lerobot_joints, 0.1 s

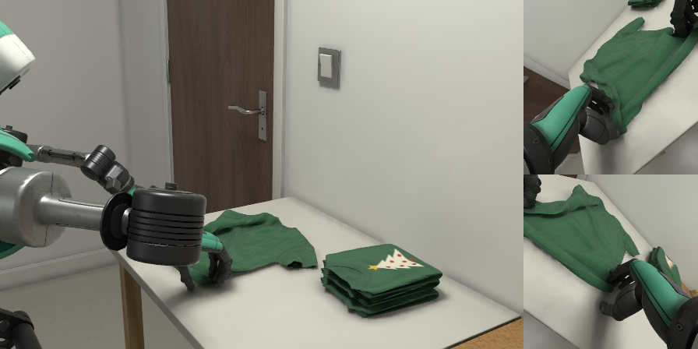R joints 105 56 -112 133 36 -66 83, 462 -119 16, 7 -2 -100, 99 15 6, 39, tips 15 19 124, 21 73 126, 4 72 125, -13 73 122, -27 75 109. L joints 62 60 -67 133 34 -73 60, 458 123 19, 5 -1 -100, -98 22 -5, 37, tips 15 -21 124, 21 -72 125, 4 -72 125, -12 -73 122, -27 -75 109. Torso joints 183. Base. Camera -24 -1119 593, 51 81 -30, 85 -53 1
{"right_j1.pos": 105.0, "right_j2.pos": 56.1, "right_j3.pos": -111.7, "right_j4.pos": 132.8, "right_j5.pos": 35.9, "right_j6.pos": -66.3, "right_j7.pos": 83.2, "right_grip.pos": 41, "right_thumb_x.pos": 15.4, "right_thumb_y.pos": 18.7, "right_thumb_z.pos": 123.7, "right_index_x.pos": 20.7, "right_index_y.pos": 73.2, "right_index_z.pos": 125.5, "right_middle_x.pos": 4.3, "right_middle_y.pos": 72.5, "right_middle_z.pos": 125.5, "right_ring_x.pos": -12.6, "right_ring_y.pos": 72.9, "right_ring_z.pos": 121.6, "right_little_x.pos": -27.2, "right_little_y.pos": 75.0, "right_little_z.pos": 109.0, "left_j1.pos": 62.0, "left_j2.pos": 59.5, "left_j3.pos": -66.7, "left_j4.pos": 133.3, "left_j5.pos": 34.3, "left_j6.pos": -72.7, "left_j7.pos": 60.5, "left_grip.pos": 38, "left_thumb_x.pos": 15.1, "left_thumb_y.pos": -20.9, "left_thumb_z.pos": 124.2, "left_index_x.pos": 20.8, "left_index_y.pos": -72.5, "left_index_z.pos": 125.3, "left_middle_x.pos": 4.0, "left_middle_y.pos": -72.4, "left_middle_z.pos": 125.3, "left_ring_x.pos": -12.4, "left_ring_y.pos": -72.5, "left_ring_z.pos": 121.6, "left_little_x.pos": -27.5, "left_little_y.pos": -75.0, "left_little_z.pos": 109.4, "t1.pos": 183.5, "forward.pos": 0.0, "left.pos": 0.0, "turn_left.pos": 0.0}

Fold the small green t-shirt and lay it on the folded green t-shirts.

{"right_j1.pos": 104.7, "right_j2.pos": 56.5, "right_j3.pos": -111.9, "right_j4.pos": 133.7, "right_j5.pos": 35.3, "right_j6.pos": -66.7, "right_j7.pos": 83.6, "right_grip.pos": 43, "right_thumb_x.pos": 14.3, "right_thumb_y.pos": 16.2, "right_thumb_z.pos": 124.5, "right_index_x.pos": 20.7, "right_index_y.pos": 73.1, "right_index_z.pos": 125.4, "right_middle_x.pos": 4.4, "right_middle_y.pos": 72.6, "right_middle_z.pos": 125.5, "right_ring_x.pos": -12.2, "right_ring_y.pos": 73.3, "right_ring_z.pos": 121.2, "right_little_x.pos": -27.1, "right_little_y.pos": 75.1, "right_little_z.pos": 108.9, "left_j1.pos": 61.7, "left_j2.pos": 60.0, "left_j3.pos": -66.7, "left_j4.pos": 134.2, "left_j5.pos": 34.1, "left_j6.pos": -73.0, "left_j7.pos": 60.9, "left_grip.pos": 38, "left_thumb_x.pos": 15.0, "left_thumb_y.pos": -21.0, "left_thumb_z.pos": 124.3, "left_index_x.pos": 20.7, "left_index_y.pos": -73.1, "left_index_z.pos": 125.2, "left_middle_x.pos": 4.2, "left_middle_y.pos": -72.9, "left_middle_z.pos": 125.0, "left_ring_x.pos": -12.4, "left_ring_y.pos": -72.6, "left_ring_z.pos": 121.6, "left_little_x.pos": -27.9, "left_little_y.pos": -74.9, "left_little_z.pos": 108.8, "t1.pos": 183.4, "forward.pos": 0.1, "left.pos": 0.3, "turn_left.pos": 0.0}
